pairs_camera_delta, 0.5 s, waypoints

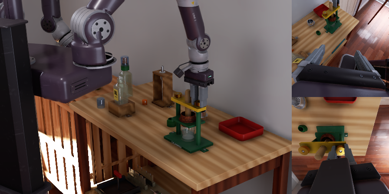R 187 18 1713, 5 92 39, 70 24 -67, 27. L -189 -100 1754, 66 75 4, -40 40 -83, 94. Base. Camera 813, -3 -93 -36

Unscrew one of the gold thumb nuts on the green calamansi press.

R: position x=-3 y=+1 z=-4 rotation rx=-4.2 ry=-58.8 rz=-24.1 grip=-27 | L: position x=-1 y=+0 z=+0 rotation rx=+0.1 ry=+0.0 rz=+0.0 | base forward=+0 left=+0 turn_left=+0.0
